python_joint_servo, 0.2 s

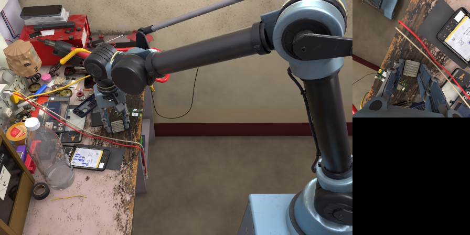R joints -67 26 120 -1 90 51, 531 644 786, 0 0 -100, -27 96 0, 46. Camera -159 439 1588, 66 1 -75, 0 -100 -1
arm.servo_j([-1.173, 0.452, 2.101, -0.017, 1.566, 0.895])
arm.gripper.move(0.046)

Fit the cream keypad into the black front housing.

arm.servo_j([-1.172, 0.460, 2.116, -0.016, 1.567, 0.894])
